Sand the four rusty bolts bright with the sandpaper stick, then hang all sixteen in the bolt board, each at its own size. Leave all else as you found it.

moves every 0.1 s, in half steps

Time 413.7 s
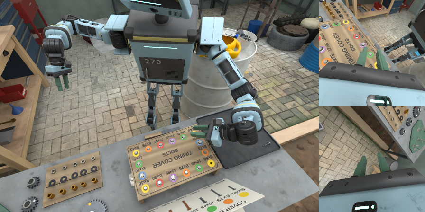C550 R370648401495591458473459413033e364604501 L537656343422552534539500592027e608650394

hold
hold
hold
hold
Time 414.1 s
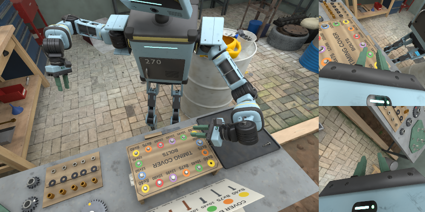C550 R371647401495591458473459413033e364604500 L537656343422552534539500592027e608650394

L504488499
L511474499504498501500
L523460498513490500500
L535454500519482499500
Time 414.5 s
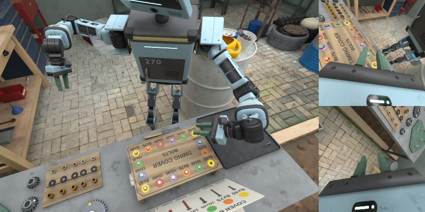C550 R371648401495591458473459413033e364604500 L539652343421551533536496593027e609648394

L545452503527476500500
L551456502535472500505
L557464504537470500500
L561470505537470500500
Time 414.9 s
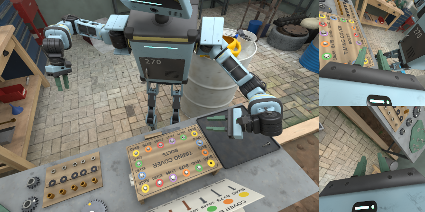C550 R371648401495591458473459413033e364604500 L552641344414543527514470594032e618644398

L563476506537470500500
L563480504537470500500
L565486506537470500500
L565488506537470500500
